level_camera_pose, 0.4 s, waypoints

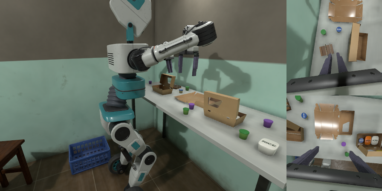R 291 156 959, 0 100 0, 41 0 -91, 128. L 266 217 1413, 17 96 -21, -74 -1 -67, 20. Base. Camera 390, 0 31 95, 100 1 0
R573539490500600500541500409128 L567554603517596479426499433020 B500500500

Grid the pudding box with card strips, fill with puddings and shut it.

L577573609514598487431500428020
